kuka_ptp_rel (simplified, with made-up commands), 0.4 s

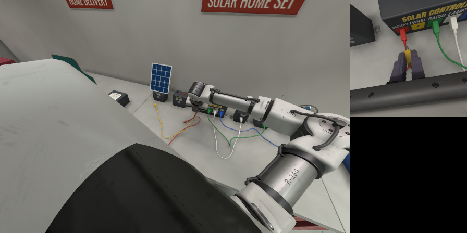R joints 20 104 -93 115 71 -74 79, 698 315 83, 47 19 -86, 37 -93 0, 11. Torso joints 604. Base. Camera 229 55 547, 51 48 -71, 69 -73 0

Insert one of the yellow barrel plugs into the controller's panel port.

PTP_REL {A1 0.61, A2 -2.40, A3 -2.88, A4 -3.16, A5 -2.62, A6 2.81, A7 -2.11}
GRIP(0.0)
SET_torso({t1 1.2})
